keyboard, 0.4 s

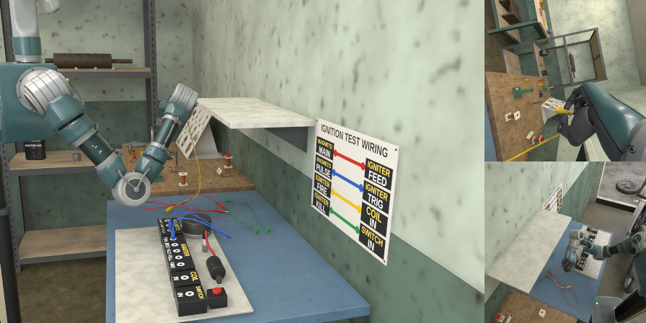R -229 257 1582, 18 67 72, -75 -38 54, 1, tips 19 35 106, 19 57 108, 6 45 63, -10 43 56, -22 42 51. Base. Camera 584, 0 25 97, 100 -2 0

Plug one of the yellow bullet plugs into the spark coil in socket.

> d2 r90 s20 i3 q3 l2 x1 thumb 0 3 -2 index 0 -2 -1
